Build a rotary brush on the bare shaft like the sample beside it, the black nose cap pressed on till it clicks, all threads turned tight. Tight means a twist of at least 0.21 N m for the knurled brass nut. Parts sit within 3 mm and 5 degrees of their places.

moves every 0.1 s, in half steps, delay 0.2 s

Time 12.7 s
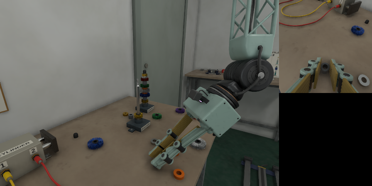C517 R513577343430570491487500599024e573399359

R498466509500504500500
R494440523500512500500
R488422540500520500500
R482416553500526500500
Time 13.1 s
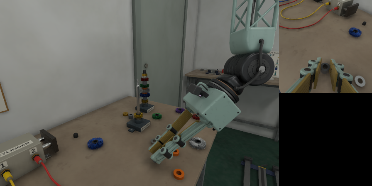C517 R512573344430571492488500599023e573395356

R481418564502532501500
R481422567502536504500
R482428566502538504500
R482432566503538503500
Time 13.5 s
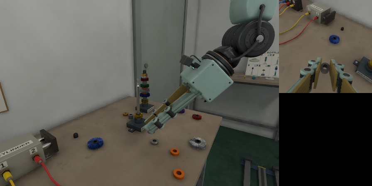C517 R509555356431572505507501600023e567377341

R482432566503538503500
R482432566503540503500
R483432569504540501500
R482430573503538500500
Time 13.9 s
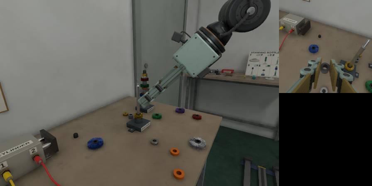C517 R505538372435571526538501592023e560363327

R482430578503536500500
R480440584503530500500
R480456584503524500500
R485478568503516500500
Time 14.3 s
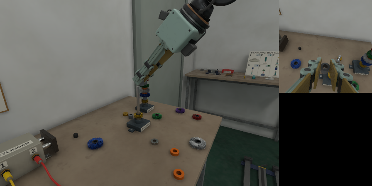C517 R501523388444572542561501579023e551353312

R492494545504510501500
R496500520
hold
R500502500
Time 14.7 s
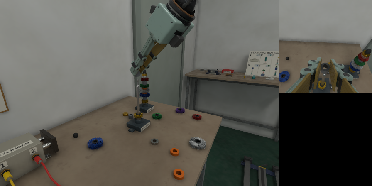C517 R498518401449571548569500573023e546351309

hold
hold
hold
R502510501
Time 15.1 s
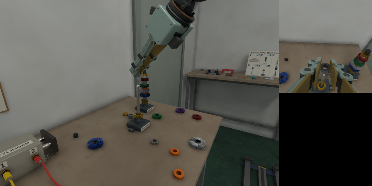C517 R498519401449571549569500572023e546352310

R502520501
R499528502
R500532500
R500534500
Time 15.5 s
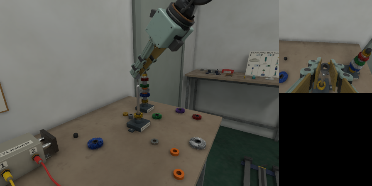C517 R498521401449571549569500572023e546353312

R500532500
R500534500
R500540500
R498560499
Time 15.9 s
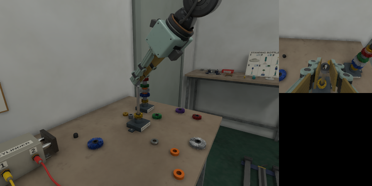C517 R498528401449570549569500572023e545358319

R498580499
R498588499
R498586499
R500580500
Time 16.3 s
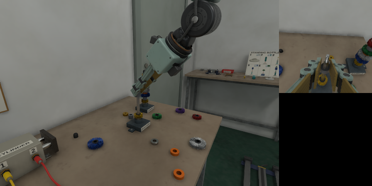C517 R498543401449570549569500572023e544366330

R498570499
R498548499
R498526499
R500508497
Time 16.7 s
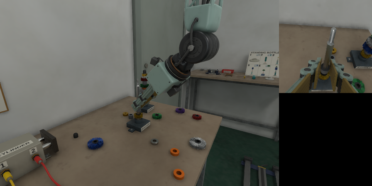C517 R498559401449570549569500572023e543381346

hold
hold
R498500499500500500518
hold
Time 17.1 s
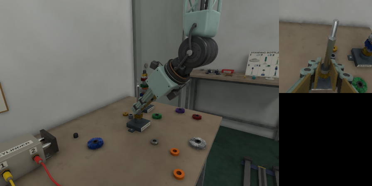C517 R498561401449571549569500572023e542384348

hold
hold
hold
hold
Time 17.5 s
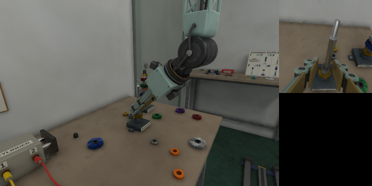C517 R498561401449571549569500572041e542384348

R512496489500498500533
R522492474500496500500
R524488445499492502500
R515488425499484502500
R485494415502476501500
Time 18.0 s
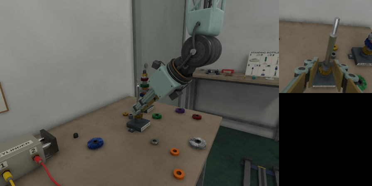C517 R500560398448571549568499573041e544383347

R445502419500468503500
R414512437499464502500
R403516457499462502500
R395522471497462503500
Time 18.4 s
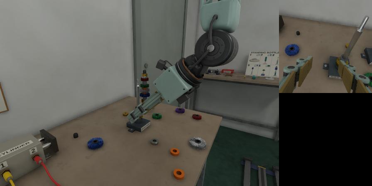C517 R497559381441570541556499583074e547382347

R393524476499464504500
R397522475499470504500
R406522472499476504500
R431518477500484503500
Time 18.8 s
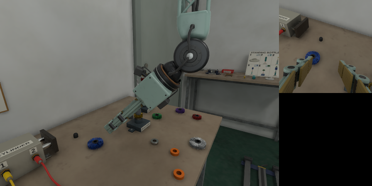C517 R478563374433570526535499594074e533386349

R457512486500492503500
R481504492
hold
hold
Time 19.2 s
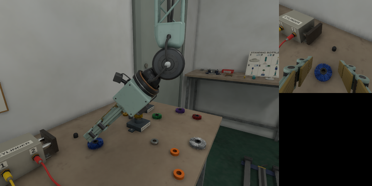C517 R459567368429569515520500598074e521391350

hold
R499520502
R499536502
R500542503
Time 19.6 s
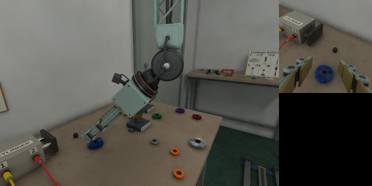C517 R459567368428568514520500598074e521391350

R500534500500500500460
R500524500501500498460
R500514500501500498460
R501502498500500500460
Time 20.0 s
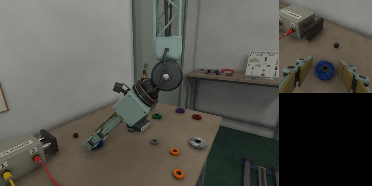C517 R459575368428568514520500598074e519399356

R500500500500500500460
R500500500500500500490
R500500500500500500490
R500500500500500500490
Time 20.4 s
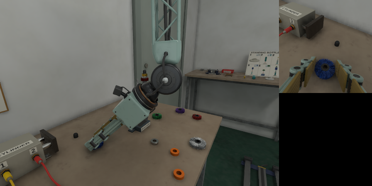C517 R459577368428568514519500598056e519401357

hold
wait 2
R502486501500502500500
R505470504500504500500
R512444510500510500500
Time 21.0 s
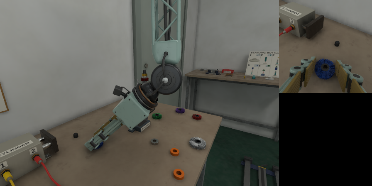C517 R459576368428568514520500598056e519401357

R520426519498516499500
R530414527498520499500
R536412535500526500500
R540414536500530500500
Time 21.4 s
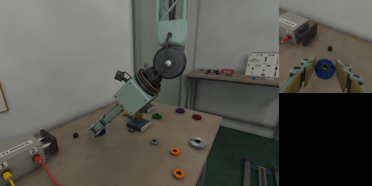C517 R462563371430569521529500596056e522389349

R543414536503532500500
R542416534503534500500
R542418534501536498500
R545418534501536498500
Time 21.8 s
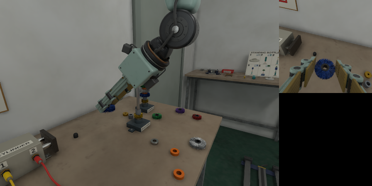C517 R470546378435568534547501588056e529371333

R546418535501536498500
R554424542501534498500
R559436548501530498500
R565460556501526498500
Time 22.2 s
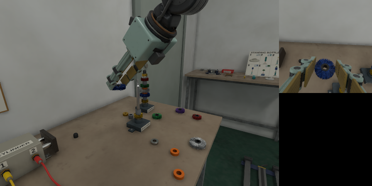C517 R480528386446568549568501573056e533356314

R565482556501520498500
R548500545503514500500
R531506528
R513506513503504497500
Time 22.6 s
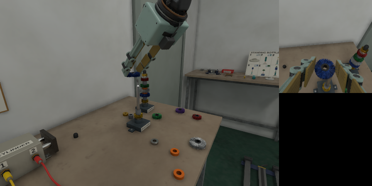C517 R494518397456569558580501560056e539350305

R503504505
hold
hold
R500512500
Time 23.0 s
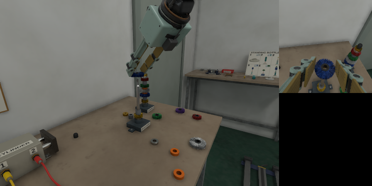C517 R498519400458568560582500557056e540351307

R500524500
R500532500
R500532500
R500534500
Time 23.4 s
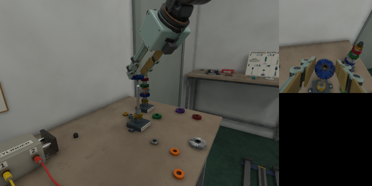C517 R498522401459569560582500557056e540352310

R500536500
R501542498
R500554500
R497576500
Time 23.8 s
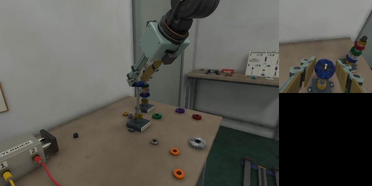C517 R498530401459569560582500557056e538357318

R498588499
R500588500
R500578500
R498556499
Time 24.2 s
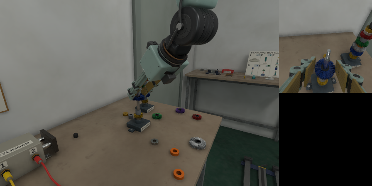C517 R498546401459568561582499557056e536369333

R498530499
R498508499
hold
hold
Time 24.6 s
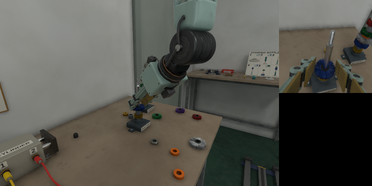C517 R498556401459568561582499557056e534380344

hold
R498500499500500500518
hold
R498500499499500502500
